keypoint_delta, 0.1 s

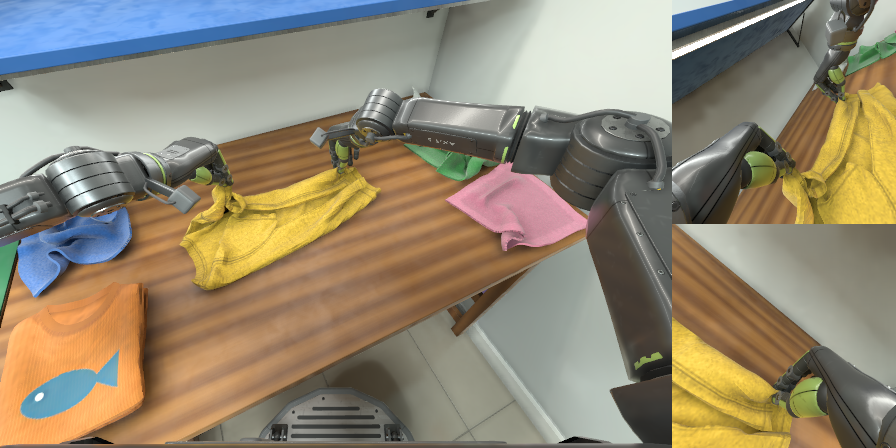R 9 443 525, -3 100 6, -42 -7 90, 0, tips 17 40 125, 22 53 126, 7 51 125, -13 47 122, -28 49 109. L -215 380 402, 12 93 35, -32 37 -87, 0, tips 15 -49 124, 23 -53 126, 3 -48 126, -12 -47 122, -28 -49 109. Base. Head 0 52. Camera 488, 0 78 62, 100 0 0

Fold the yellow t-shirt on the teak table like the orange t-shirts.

R500500501t504544474i496472486m498488493r500500500l500500500 L497500502501499504500498504t505462477i496526487m502513492r500500500l500500500 B500500500 E501500
